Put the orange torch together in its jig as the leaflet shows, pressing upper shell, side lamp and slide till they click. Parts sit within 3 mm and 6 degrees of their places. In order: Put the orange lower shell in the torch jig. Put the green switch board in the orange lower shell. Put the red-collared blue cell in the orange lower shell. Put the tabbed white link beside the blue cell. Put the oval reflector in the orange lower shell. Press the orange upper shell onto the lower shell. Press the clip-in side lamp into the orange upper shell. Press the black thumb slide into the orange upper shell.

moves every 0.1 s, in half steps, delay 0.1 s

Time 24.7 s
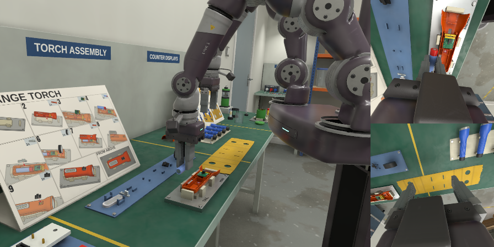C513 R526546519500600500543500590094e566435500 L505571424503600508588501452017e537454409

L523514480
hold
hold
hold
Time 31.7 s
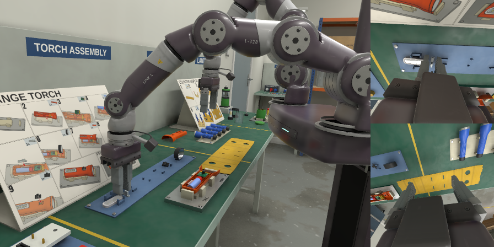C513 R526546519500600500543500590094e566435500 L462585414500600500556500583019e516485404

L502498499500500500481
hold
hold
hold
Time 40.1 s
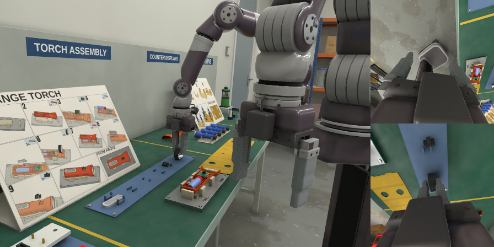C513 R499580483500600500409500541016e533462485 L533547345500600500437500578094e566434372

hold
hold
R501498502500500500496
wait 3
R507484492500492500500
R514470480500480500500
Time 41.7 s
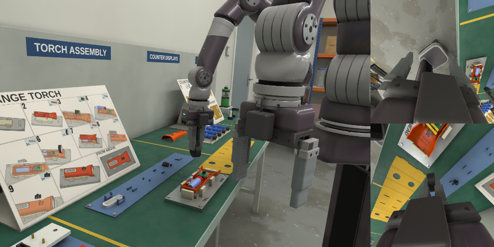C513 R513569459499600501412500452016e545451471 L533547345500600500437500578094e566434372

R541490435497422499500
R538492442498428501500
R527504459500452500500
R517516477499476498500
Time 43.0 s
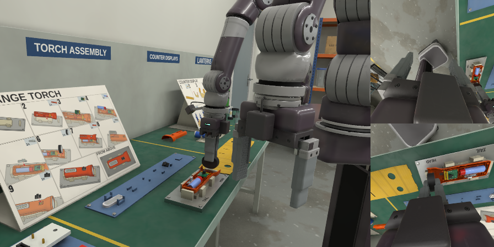C513 R524572443499600500456499410016e550452460 L533547345500600500437500578094e566434372

R500522500
R499510498
R502504499
R503504501
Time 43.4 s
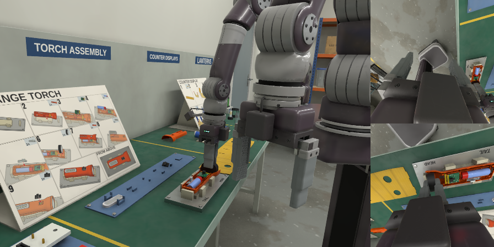C513 R523577442499600500456499410016e547456458 L533547345500600500437500578094e566434372

hold
hold
hold
R501500502500500500510
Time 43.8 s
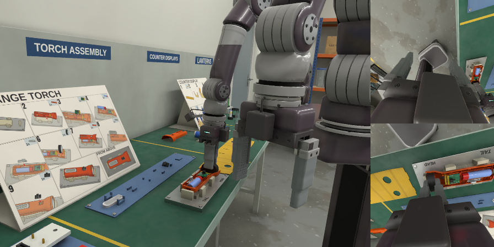C513 R523577442499600500456499410016e547456458 L533547345500600500437500578094e566434372

hold
hold
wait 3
R500472509
R497448523500504500500
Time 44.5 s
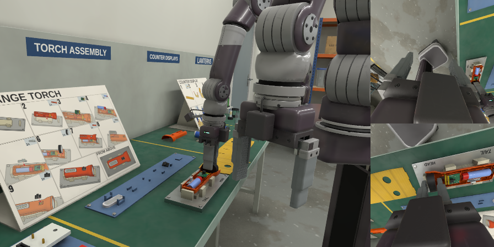C513 R523577442499600500456499410026e547456458 L533547345500600500437500578094e566434372

R487454558500520500500
R479476592500536500535
R474488612500542500500
R473490614500544500500
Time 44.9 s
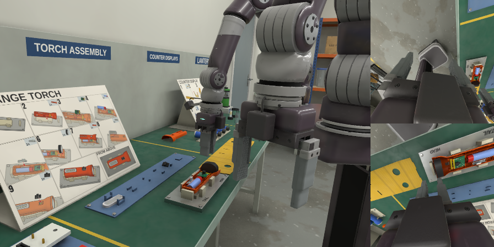C513 R521569453499600499444499417028e549450467 L534547345500600501437500578094e566434372

R474490612502542499500
R475492613503542501500
R473492614503542501500
R473492614502544499500
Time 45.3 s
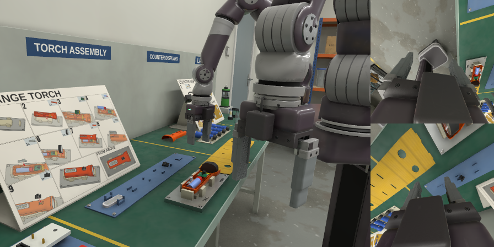C513 R514567476499600499422499438061e546448482 L533547345500600501437500578094e566434372

R473492614502544499500
R473492614503542501500
R475492613503542501500
R475492613503542501500
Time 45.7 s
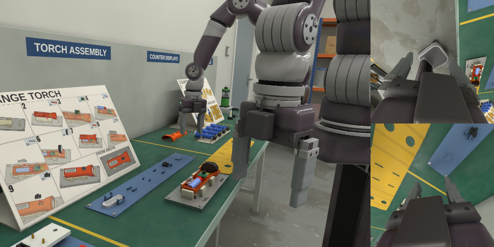C513 R508566500500600499406499465061e544449496 L533547345500600500437500578094e566434372

R475492613502542499500
R475492613502544499500
R472492613503544501500
R474494612503542501500
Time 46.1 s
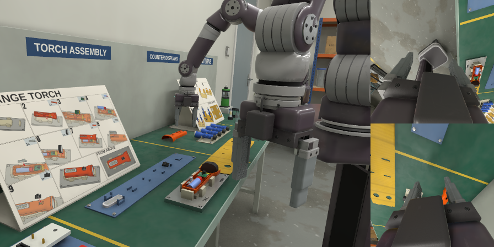C513 R502564524500600499400500496061e543453509 L533547345500600500437500578094e566434372

R475500611502540499500 L502498499
R474512609502540499500
R476536603503538501500
R479554592503534501500
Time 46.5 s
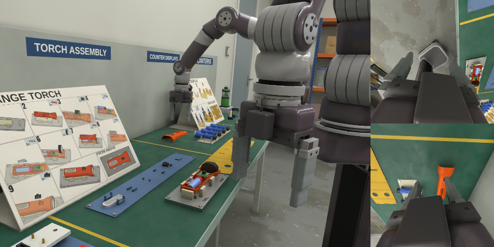C513 R496564547500600499403501526061e540461521 L533547345500600500437500578094e566434372

R485556566503526501500
R491546542503516501500
R496526518501508502500
hold
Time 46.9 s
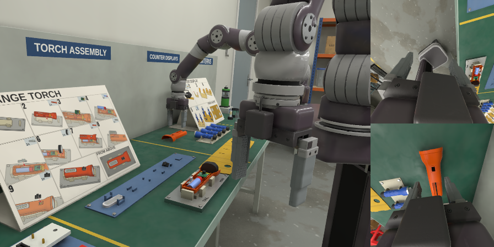C513 R493575561501600499410501544061e536475530 L533547346500600500437500578094e566434372

R502500499
hold
hold
hold
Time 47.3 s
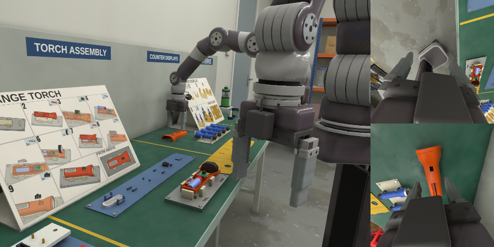C513 R492576562500600499411500545061e536476531 L533547346500600500437500578094e566434372

hold
R501498497
hold
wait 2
R502514503
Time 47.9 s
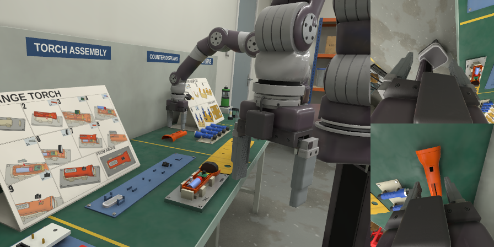C513 R492577562500600499411500545061e536476531 L533547346500600500437500578094e566434372

R502530508503500501500
R502538508
R502538503
R502532499
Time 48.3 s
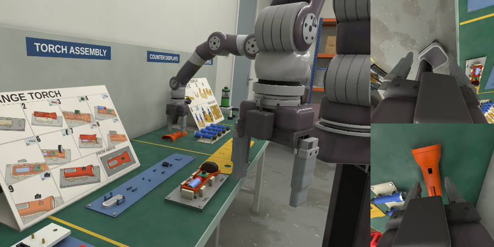C513 R492583563500600500411500545061e535480532 L533547346500600500437500578094e566434372

R500522500
R502512499
hold
hold
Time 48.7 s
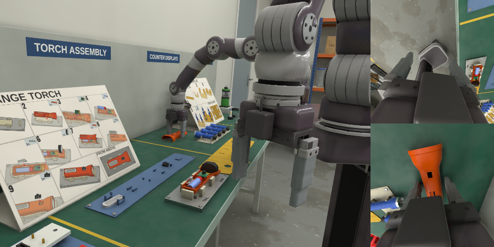C513 R492588563500600500411500545061e534484533 L533547346500600500437500578094e566434372

R502496499500500500473
hold
hold
hold
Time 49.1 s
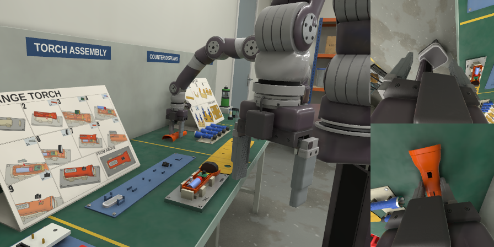C513 R492588563500600500411500545040e534484533 L533547346500600500437500578094e566434372

hold
hold
R502470492500506500495
R505440481500512500500
R508418461500524500500
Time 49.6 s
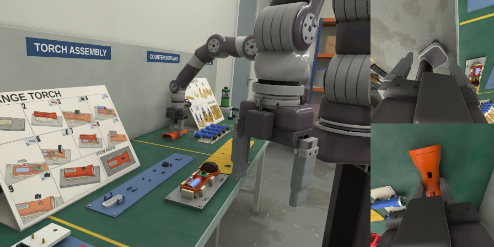C513 R492584562500600501412500547039e535482532 L533547346500600500437500578094e566434372

R511410443500538500500
R515414425497548499500
R516426415497554499500
R516454403497564499500
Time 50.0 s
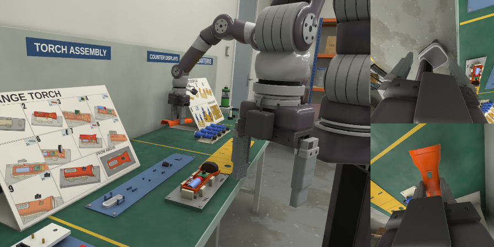C513 R495566550499600501429499571039e539465524 L533547345500600500437500578094e566434372

R518476398497572499500
R520494397497564499500
R519500400497554499500
R520504397497560499500
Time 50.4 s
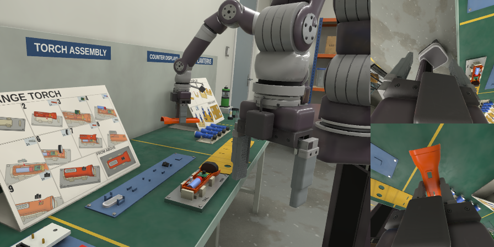C513 R498562529500600501469499595039e542455512 L533547345500600500437500578094e566434372

R519506392498572501500
R520506390498578501500
R521508387497576499500e497486442 Le501500502
R521508387496574500500e497488442 Le501502502
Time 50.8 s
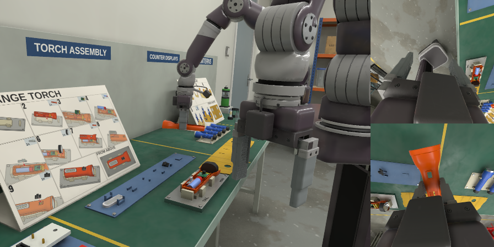C513 R502564506500600501520499598039e543451500 L533547345500600500437500578094e566434372

R521508387497574502500
R521506387498574501500
R523506386497574499500
R523506386496574500500
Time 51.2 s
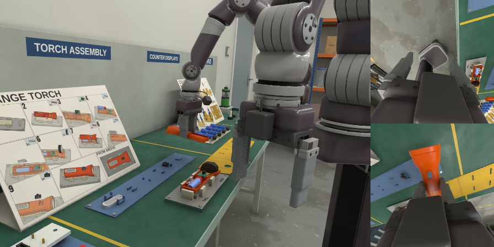C513 R507565479500600501572499569039e543449483 L533547345500600500437500578094e566435372

R520508385497574502500
R521508387498574501500
R521508387497576499500
R521506387496574500500
